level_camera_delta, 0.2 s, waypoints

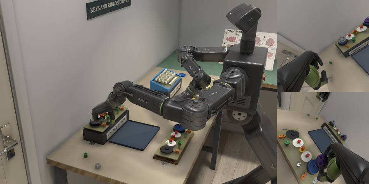R 202 757 1373, 0 100 0, -100 0 0, 25, tips 14 20 107, 16 75 108, 7 45 63, -10 43 56, -22 42 51. L -145 685 1165, 0 100 2, 92 0 -39, 8, tips 17 -30 107, 18 -64 108, 6 -43 74, -10 -40 66, -21 -39 60. Base. Camera 1687, 0 41 91, 100 0 0

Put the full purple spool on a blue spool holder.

R507508503500499500485t500512495i501488496m500500500r500500500l501499501 L500500500500500500501t500501500i499500500m500500500r500500499l500500500 B500500500
